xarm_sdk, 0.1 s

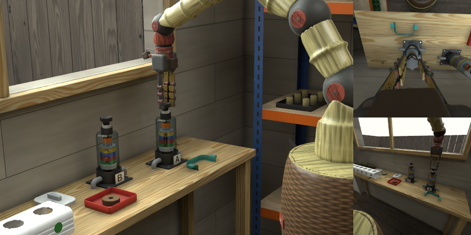R 542 -516 232, 0 -1 -100, 52 86 0, 36. Base. Camera 465 1496 695, 2 -97 -25, -100 -1 -2
arm.set_servo_cartesian([542.1, -515.9, 231.9, -179.8, 0.3, 149.0])
arm.set_gripper_position(232)
base.move(0.0, 0.0, 0.0)

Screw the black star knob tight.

arm.set_servo_cartesian([542.6, -515.6, 231.9, -179.8, 0.1, 148.8])
arm.set_gripper_position(175)
